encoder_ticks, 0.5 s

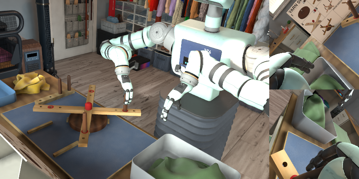R joints 28 63 -24 138 91 -82 27, 362 -168 127, 2 -1 -100, 50 86 0, 13, tips 13 26 105, 19 51 105, 4 52 106. L joints 83 50 -65 138 99 -127 144, 394 76 204, 0 -1 -100, -100 1 0, 81, tips 13 10 103, 18 -89 104, 3 -90 105. Torso joints 237. Base. Camera 1075 446 678, -69 -56 -46, -66 74 9
2370,2763,1772,3615,3084,1113,2354,13,13,26,105,19,51,105,4,52,106,2996,2614,1309,3617,3171,605,3690,81,13,10,103,18,-89,104,3,-90,105,237,0,0,2048

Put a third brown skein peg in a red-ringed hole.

2376,2767,1773,3617,3091,1111,2358,36,13,15,105,19,64,106,4,64,106,2996,2614,1309,3617,3171,606,3690,81,13,10,103,18,-89,104,3,-90,105,237,0,0,2048
